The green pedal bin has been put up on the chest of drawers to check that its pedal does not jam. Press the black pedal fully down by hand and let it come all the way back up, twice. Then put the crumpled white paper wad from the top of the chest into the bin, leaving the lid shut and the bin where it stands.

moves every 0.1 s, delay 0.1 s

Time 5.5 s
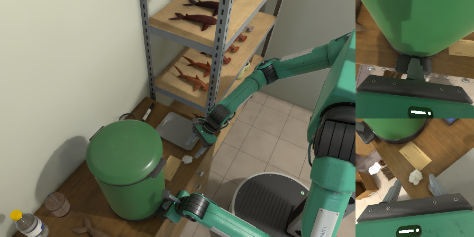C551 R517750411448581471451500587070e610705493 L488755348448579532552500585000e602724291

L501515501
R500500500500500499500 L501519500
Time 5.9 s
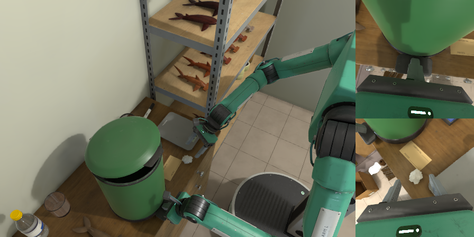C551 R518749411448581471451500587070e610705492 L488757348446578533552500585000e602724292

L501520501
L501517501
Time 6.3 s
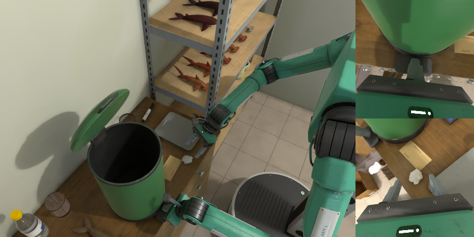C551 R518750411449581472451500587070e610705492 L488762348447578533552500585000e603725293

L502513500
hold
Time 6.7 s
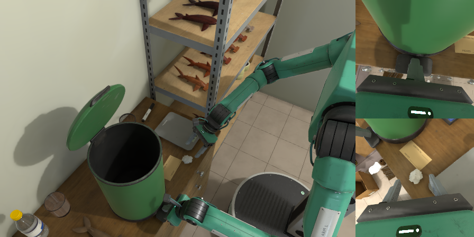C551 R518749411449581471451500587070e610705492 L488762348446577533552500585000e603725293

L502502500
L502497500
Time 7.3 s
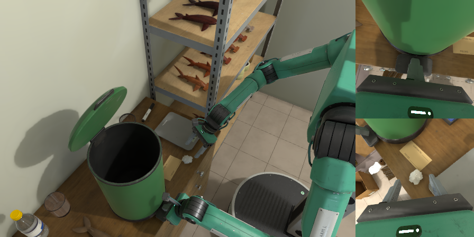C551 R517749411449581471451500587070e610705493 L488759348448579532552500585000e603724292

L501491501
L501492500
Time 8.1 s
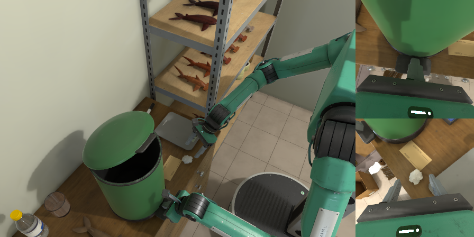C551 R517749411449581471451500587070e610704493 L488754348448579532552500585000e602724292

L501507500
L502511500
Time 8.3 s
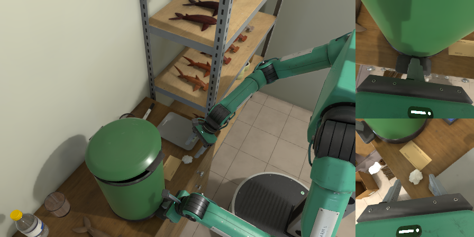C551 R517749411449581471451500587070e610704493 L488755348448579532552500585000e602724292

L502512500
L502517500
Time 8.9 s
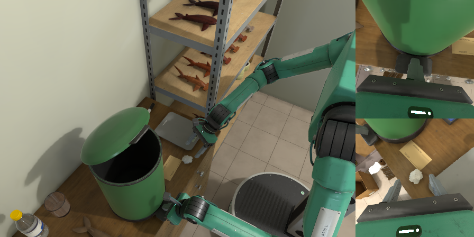C551 R518749411449581471451500587070e610704492 L488760348446578533552500585000e603724293

L502517500
L502514500
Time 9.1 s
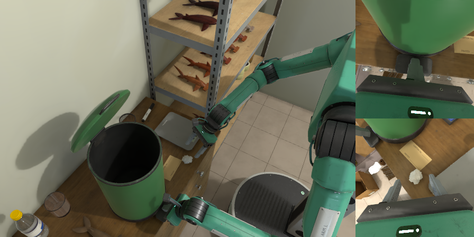C551 R518750411449581471451500587070e610704492 L488762348446578533552500585000e603725293

L503513500
hold
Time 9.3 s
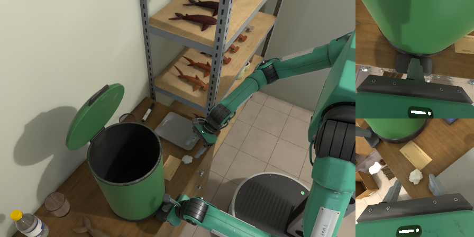C551 R518749411449581471451500587070e610704492 L488762348446577533552500585000e603725294

hold
R496507498 L503507500
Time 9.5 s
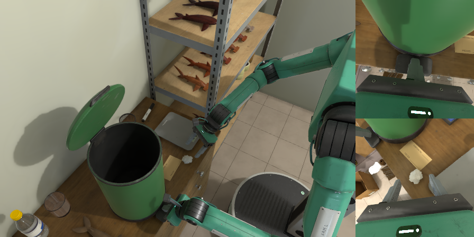C551 R518749411449581471451500587070e610704492 L488762348446577533552500585000e604725294

R492515496 L503501500
R491521494 L502495500
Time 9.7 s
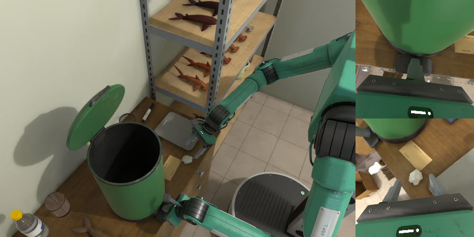C551 R516752411449581471451500587070e610705492 L488762348446578533552500585000e604725294

R492523494 L502489500
R494522496 L502484500
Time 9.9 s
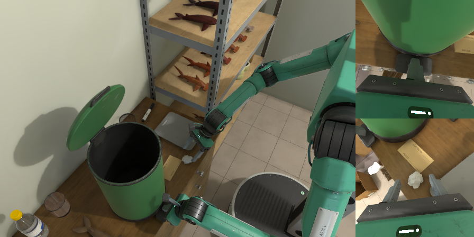C551 R514757409449581471451500587070e609706489 L488762348447579532552500585000e603725293

R495519498 L502484500
R497515498 L501483500
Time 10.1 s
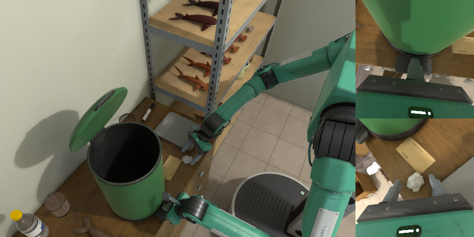C551 R513762408449581471452500587070e609707486 L489758348447579532552500585000e603724293

R499510498500500501462 L501480500500499501500
R500505500 L503473500502499504500
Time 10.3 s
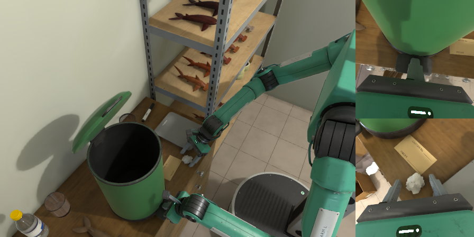C551 R512765408449581471451500587070e609708484 L488755348447579532552500585000e602724292

L505465499504498506500
L506455497505497509500
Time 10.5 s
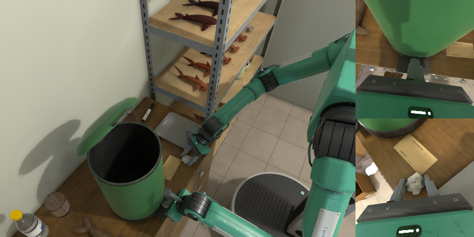C551 R511766408448581471451500587045e609708483 L489749348444576533551500586000e603723291

R501497500 L506448497506496511500
R501491500 L505444498506496512500
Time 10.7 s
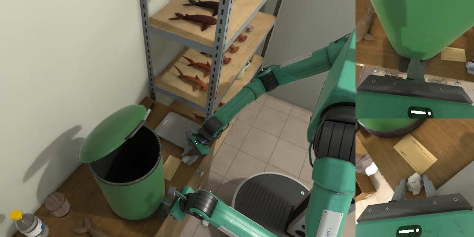C551 R512766408448581471451500587040e609708483 L490739347438571534549500587000e605723290

R501482500 L503442499506496512500
R501475501 L500443501506496512500
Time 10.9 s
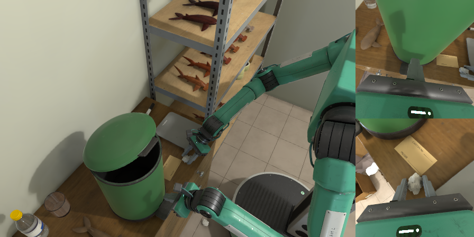C551 R512763408448581471451500587037e609708484 L491727346431564535546501589000e608723290

R501471500 L497442503506496512500
R501477501500500500495 L494444505506496512500
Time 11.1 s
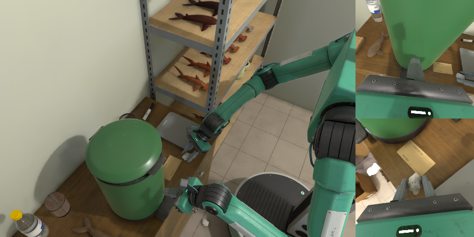C551 R512757408448581471452500587036e608706485 L491714347425556536543501590000e609723291

R501483501 L492447506506496511500
R501491500 L494454505
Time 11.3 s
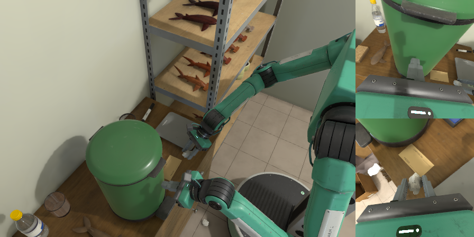C551 R511753408448581471451500587036e607705486 L489703348420548536541500591000e606724293

L498463503
L500473501500500501500
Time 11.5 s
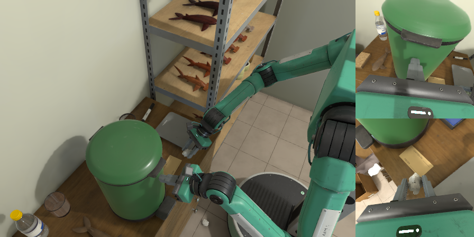C551 R511752408448581471452500587036e607704487 L488694348418544535539500592000e601725294

L501482500
L502491500
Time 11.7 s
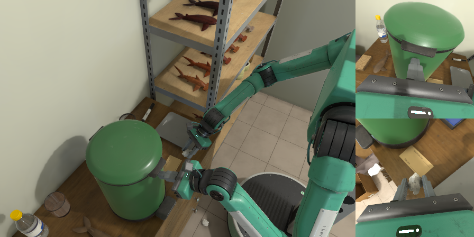C551 R511752408448581471452500587035e607704487 L487689348417544535539500592000e596724293

L502496500
hold
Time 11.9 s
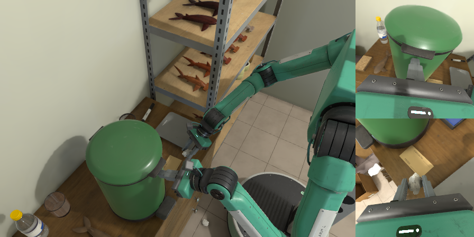C551 R511752408448581471451500587035e607704487 L488688348417544535539500592000e595723293

hold
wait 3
Re495494502
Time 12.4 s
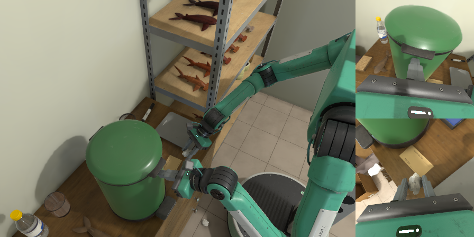C551 R511752408448581471452500587035e607704487 L488688348417544535539500592000e595723293

Re489484507
R501498500e484475511
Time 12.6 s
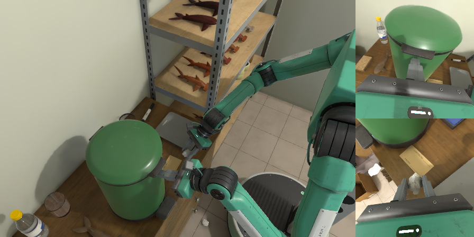C551 R512752408448581471452500587035e606704487 L488688348417544535539500592000e595723293

Re482471511 L501499501
Re481468510
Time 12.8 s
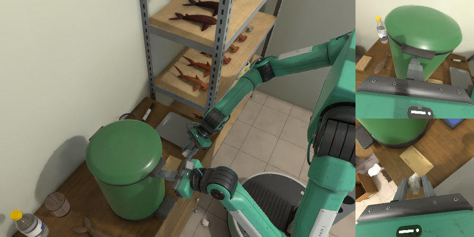C551 R511752408448581472452500588035e603699490 L488688348417544535539500592000e595723293

R502499501e481467507
R501497501e482468505 L502497500
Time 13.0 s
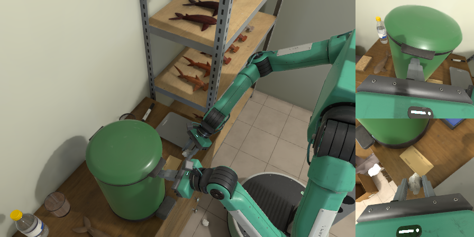C551 R511752408448581472452500588035e599692492 L487688349417544535539500592000e595723293

R499488499499499501500e487476503 L502489500
R497477496499498502500 L501479501
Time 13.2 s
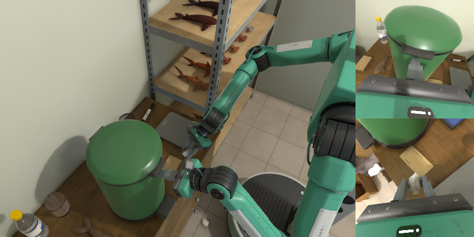C551 R511751408448580471452500588035e596685493 L488687348417544535539500592000e595723293

R494463494497498504500 L499465502
R491453493496497505500 L497455503
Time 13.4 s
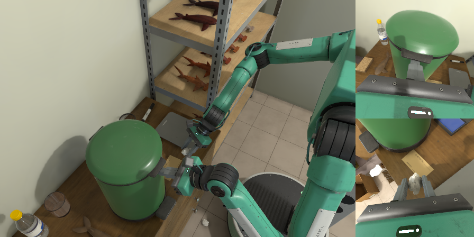C551 R510745406447579470450500587035e594682494 L487682349417544535539500592000e591722292

R489447492496497506500e493478506 L494448505499500498500
R489446491496497506500e492477504 L490446508499500496500
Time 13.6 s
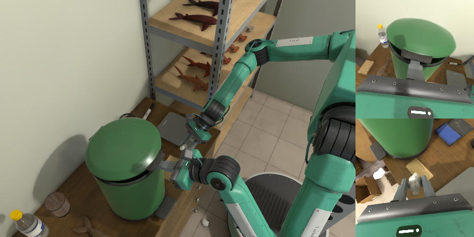C551 R508734405445576466448501586035e593678496 L486672349418544535539500592000e582719291

R489445490496497506500e493478504 L486446511498500495500
R490445491495496506500e493478503 L482449513497500493500
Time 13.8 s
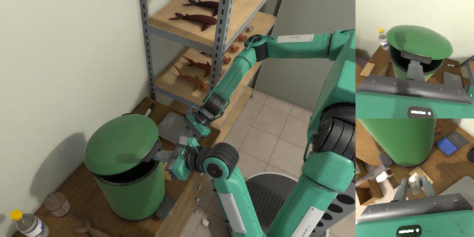C551 R505723403442572463447501585035e592673497 L483660351419548535539500592000e568710289

R490446491495496507500e494478501 L479451515496501493500e442433492
R489447491496497507500 L478453517496501493500e455421484
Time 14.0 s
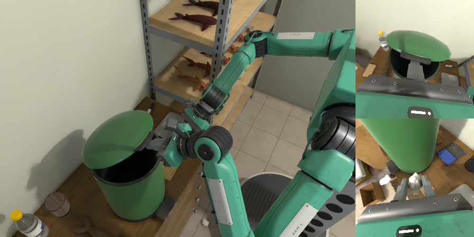C551 R502711401440568458444502583035e590668498 L479650354422553534539500592000e553698287

R490453490496497506500 L479462516497500494500e469423482
R491457490496497505500 L479469513498499495500e475443496
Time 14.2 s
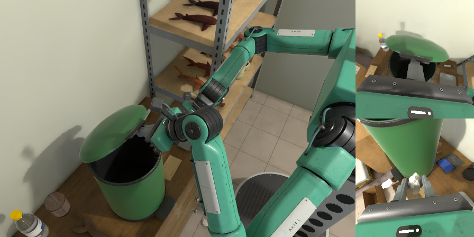C551 R500700399438564455442501582035e589664498 L474641357425558532540501592000e543681284

R490460490497498505500 L479474513499500495500
R486457487496498505500 L478475516499501496500
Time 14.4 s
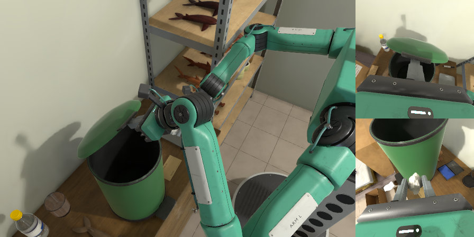C551 R498692396437561452440501580035e588660497 L469635359427562530539500592000e538668282

R482456484496497506500 L479479516498501496500
R481460482496497506500 L485484513498501497500
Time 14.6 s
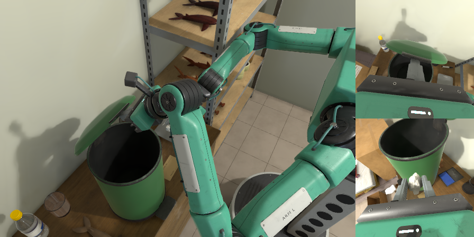C551 R494683393435557449439502579035e586657495 L464630362430565530539500592000e532664288

R481468480497498505500 L492489508
R480479478497498505500 L498493503500500500500
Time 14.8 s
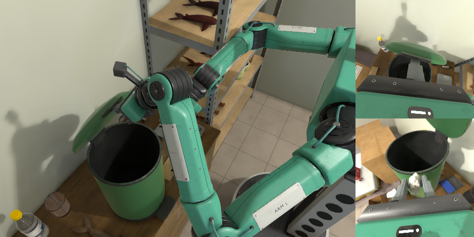C551 R489675389434553446437501578035e584653492 L461628365432567529540500592000e527662294

R478487475497498505500
R473496472497498505500e489501464
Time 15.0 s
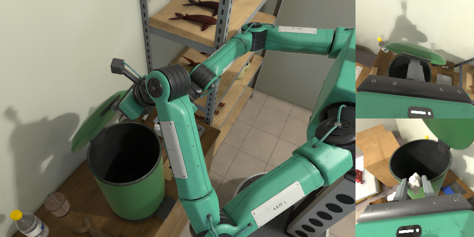C551 R485671384434550444436500577035e581652486 L460627365432567529540500592000e526661296

R471503471497498505500e489503459
R473509476498498504500
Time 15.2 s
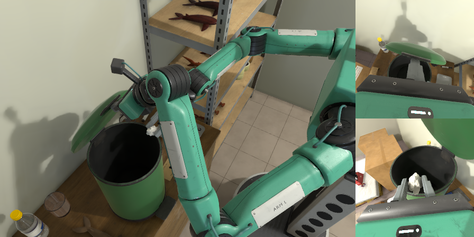C551 R478671378433546442435500576035e579652479 L460627365432567529540500592000e526661296

R479512483
R487512491 L502498502
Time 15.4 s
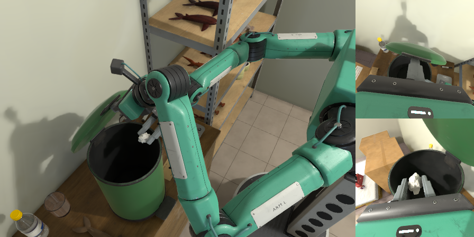C551 R472674373433544440433500575035e577653471 L460627365432567529540500592000e526661296

R494509496499501500531
R499504499
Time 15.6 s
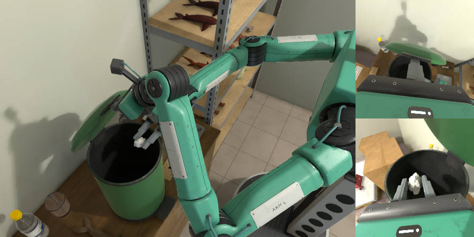C551 R469676371433544441434500575035e577654466 L460627365432567529540500592000e525661296

hold
hold
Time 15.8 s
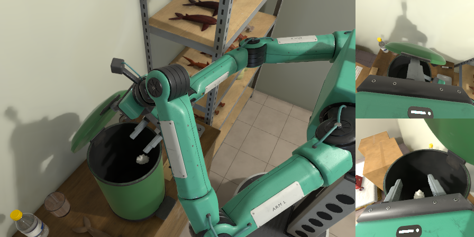C551 R469677371433544441434500575066e577655464 L460627365432567529540500592000e525661296

L502499500
hold
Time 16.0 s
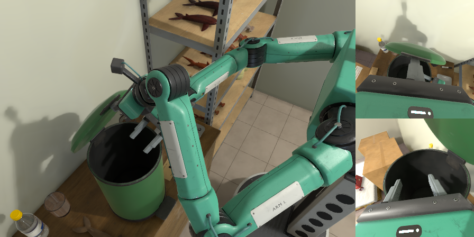C551 R469677371432544441434500575066e577655464 L460627365432567529540500592000e525661296

hold
hold
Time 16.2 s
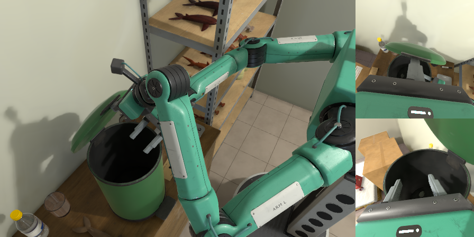C551 R469677371433544441434500575066e576655464 L460627365432567529540500592000e526661296

hold
hold
R503499501
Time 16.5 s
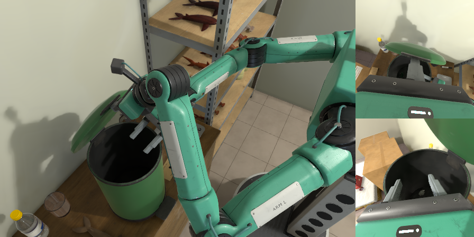C551 R469677371433544441434500575066e576655464 L460627365432567529540500592000e526661296

hold
L503499501
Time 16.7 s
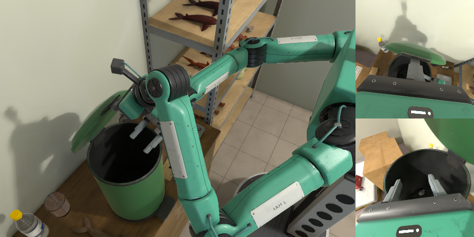C551 R469677371433544441434500575066e577655464 L460627365432567529540500592000e526661296

hold
hold
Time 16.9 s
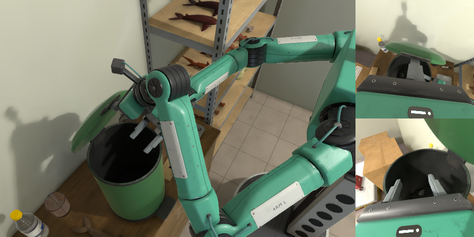C551 R469677371433544441434500575066e577655464 L460627365432567529540500592000e526661296

R509492504 L508503496501500501500
R517486508 L514509491501500503500
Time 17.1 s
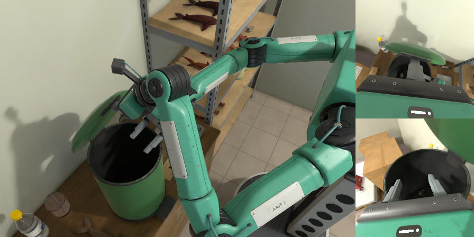C551 R469677371433544441434500575066e577655464 L460627365432567530540500592000e526661296

R524484512 L520514487502500505500e524506467
R528486514 L524518486502500505500e532502457
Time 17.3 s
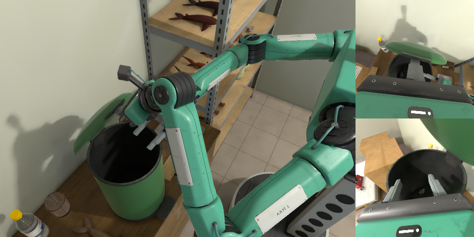C551 R473674373432544441434500575066e577654469 L464630363430565530540500592000e529662292

R530490516 L525521486502500505500e535504459
R529494515 L523521488502500504500e529519475
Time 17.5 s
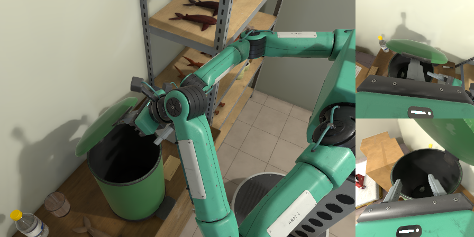C551 R479671376432544441434500575066e578653475 L469634360427561531539500592000e536663283

R528497515 L520523490502501504500e522539494
R527498515 L518525490502500504500e519557509
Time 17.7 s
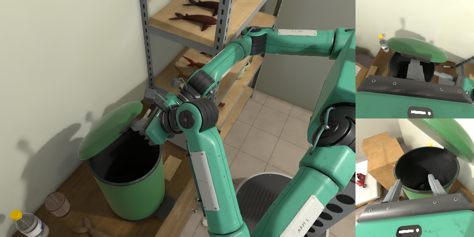C551 R485670379432544441434500575066e580654482 L473639357425558532540500592000e542666276

R531498518 L520533488502500505500e527570517
R537498520 L523542486503500507500e544575516
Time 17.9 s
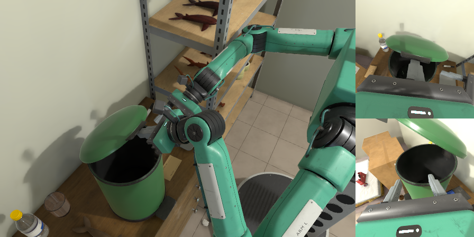C551 R490670383432544441434500575066e582655488 L477645355423555534540500592000e546677278

R537499519 L523548487503499508500e558572513
R531499515 L521549488503499507500e565563512
